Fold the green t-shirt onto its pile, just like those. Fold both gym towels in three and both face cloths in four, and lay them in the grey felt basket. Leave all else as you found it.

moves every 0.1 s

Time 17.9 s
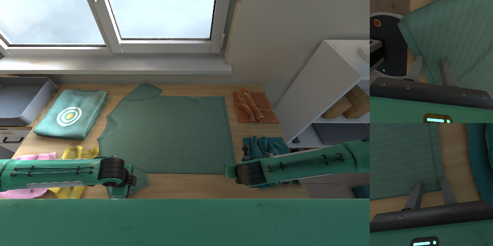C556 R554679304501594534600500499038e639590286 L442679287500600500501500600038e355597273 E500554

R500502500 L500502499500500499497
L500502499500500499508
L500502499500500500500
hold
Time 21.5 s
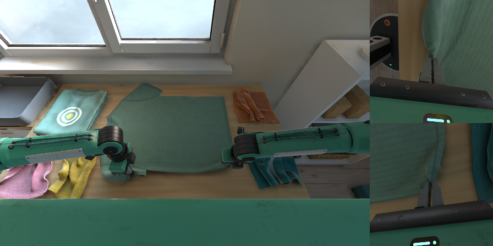C556 R550669311500599512600500498005e636583292 L442663301500599487501513599003e356591280 E500554

R501485514489500500500e497482511 L500475523494500500500e505488516
R500486515489500500500 L500477525494500500500e507489518
R500487516489500500500 L500479526494500500500e508492517
R500489516489500500500 L500482527494500500500e510493518
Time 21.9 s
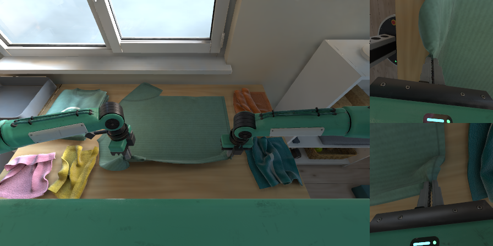C556 R550663318500600494600500498005e635577297 L443653313500598478501522598003e358586287 E500554

R500490517489500500500 L500484529494500500500e512495519
R500492518489500500500 L500487531494500501500
R501494518489500500500 L500490531494500501500
R500496519489500500500 L501494531495500500500
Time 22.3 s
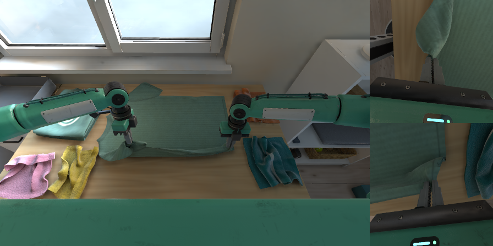C556 R550660325500598479600500498005e631574301 L443648325500595470501530595003e364584295 E500554

R500498519489500500500 L500497531495500500500
R500500518490499500500 L500500531494500500500
R501502519490500500500 L500502531494500500500
R501504518489500500500e480505514 L500506530495501500500
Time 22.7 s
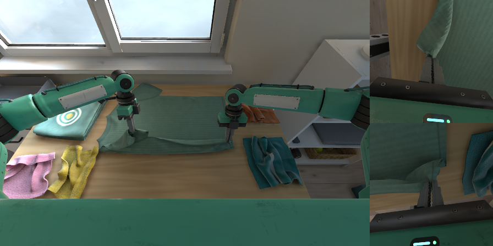C556 R551660335499592461600500498005e624576307 L443648341500592460501540592003e372585302 E500554

R500505517489500500500e477507515 L500509530495501500500
R500507517490500500500e477508514 L500512528494500501500
R500509516490500500500 L501514527494500501500
R500510515489500500500 L501517525495500500500
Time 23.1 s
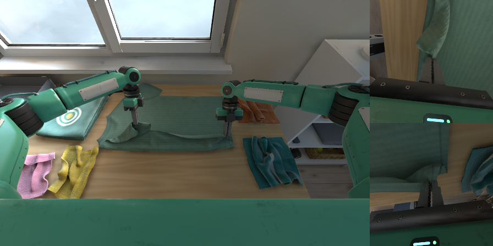C556 R551664343499584446600500499005e614579313 L443654354499587451501549587003e383587310 E500554

R500512514489500500500 L500519523495500500500
R500513512490500500500 L500521521495500500500
R500513510491500500500 L500522519495500500500
R500512509491500500500 L500521515496500501500
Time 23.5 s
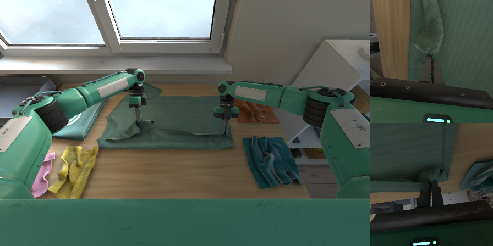C556 R551670348499574433600500498005e602586317 L443664364500583444501556583003e396592316 E500554

R500511507492499500500 L501519511496500501500
R500510505494499500500 L501517508496500500500
R500509503495500500500 L500514506497500500500
R500506502495500500500 L500511504
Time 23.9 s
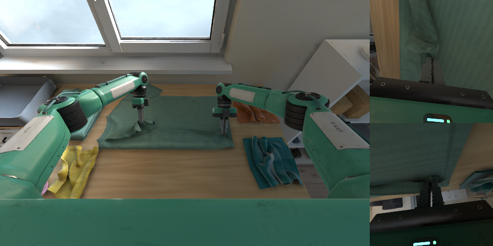C556 R551674351499568426600501499005e591592319 L443671367500580440501560580003e409595319 E500554

R500504500496500500500 L500508502499500500500
R500503499 L500505501
R500502499499500500500 L500503500499500500500
R501500499 L500501499
